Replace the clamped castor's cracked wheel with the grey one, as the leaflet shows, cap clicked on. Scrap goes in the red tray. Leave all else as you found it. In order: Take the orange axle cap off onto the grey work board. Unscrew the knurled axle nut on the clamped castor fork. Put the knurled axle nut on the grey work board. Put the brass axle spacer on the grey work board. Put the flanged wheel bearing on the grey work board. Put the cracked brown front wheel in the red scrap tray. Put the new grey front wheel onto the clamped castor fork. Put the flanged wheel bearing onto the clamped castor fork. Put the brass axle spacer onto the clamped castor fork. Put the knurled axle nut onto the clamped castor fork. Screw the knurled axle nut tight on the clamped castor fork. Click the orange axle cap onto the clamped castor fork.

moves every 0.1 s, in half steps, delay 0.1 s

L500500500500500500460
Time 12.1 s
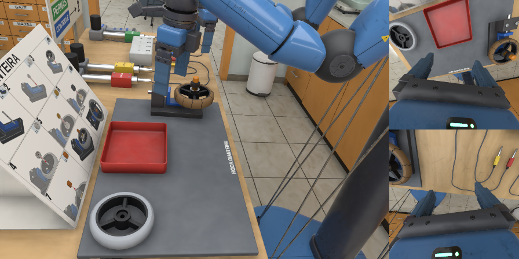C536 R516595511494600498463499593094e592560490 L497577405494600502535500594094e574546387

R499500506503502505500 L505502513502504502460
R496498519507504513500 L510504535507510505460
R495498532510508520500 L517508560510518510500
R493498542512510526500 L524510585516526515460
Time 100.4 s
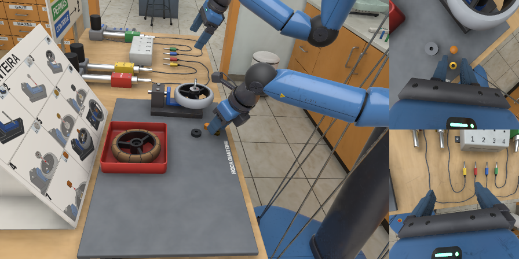C536 R512594528459589518481472594094e607563487 L530626433469589534574500568032e620564378

hold
hold
L500500500500500500468
hold
hold
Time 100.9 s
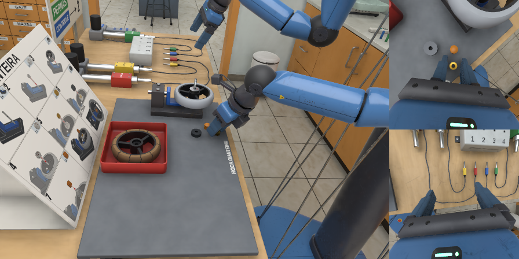C536 R512594528459589518481472594094e607563487 L530627433469589534574500568029e620564379

hold
hold
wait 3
L500492500
L500480500
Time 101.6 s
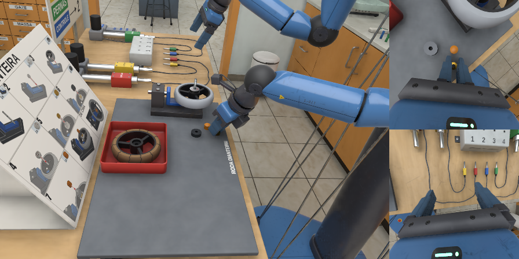C536 R512594528459589518481472594094e607563487 L530627433469589534574500568016e620564379

L500454502500502500500
L499432504500504498500
L496416509500504498500
L489410517500506500500
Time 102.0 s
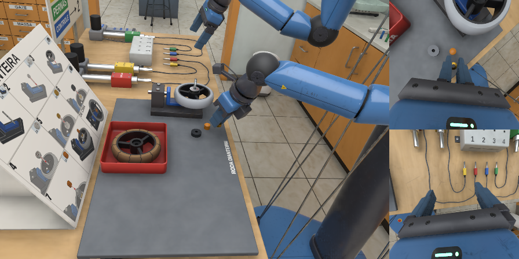C536 R512594528459589518481472594094e607563487 L530617433469589534575500566016e620564379

L480414531500506500500
L471424547500506500500
L460446564500506500500
L454472573500506498500
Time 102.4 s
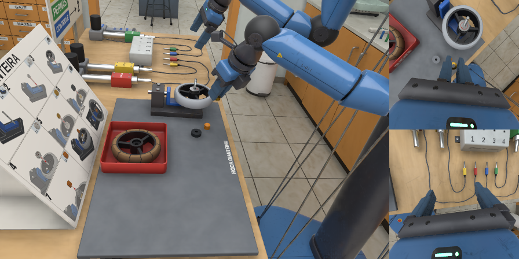C536 R512594528459589518481472594094e607563487 L526599440470589535577501563016e613563383

L451488578502506500500
L453498576
L464504559500504500500
L476506540
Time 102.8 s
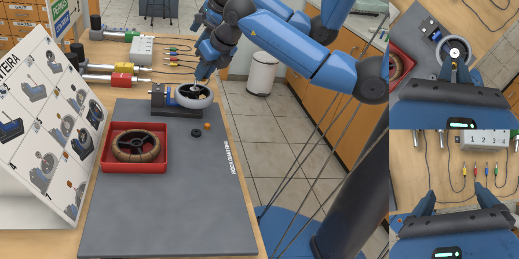C536 R512594528459589518481472594094e607563487 L515595456472589537580500560016e598558393

L488504519
L497502505
hold
hold
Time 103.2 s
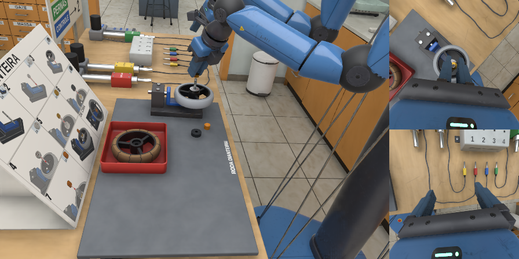C536 R512594528459589518481472594094e607563487 L512596462473589537581500559016e594555397

L500504500
L500510500
L500514500
L502512500
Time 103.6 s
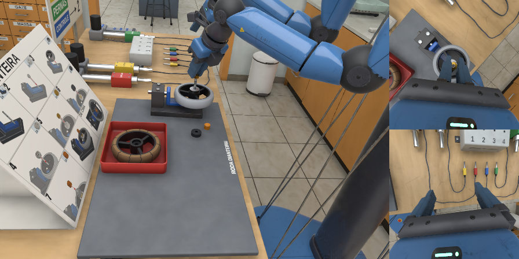C536 R512594528459589518481472594094e607563487 L512598462473589537581500559016e594555397

L502506498
L500502498
L500500500
hold
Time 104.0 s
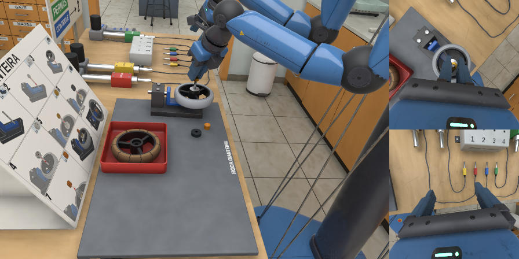C536 R512594528459589518481472594094e607563487 L512599461473589537581500559016e594555396

hold
hold
L500510500
L500522500
L500526500
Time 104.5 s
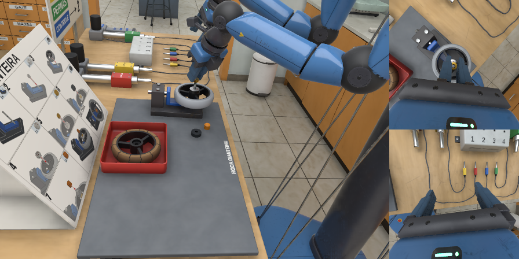C536 R512594528459589518481472594094e607563487 L512601462473589537581500559016e594555396

L502524498
L503516495
L503508495500500502500
L504504501
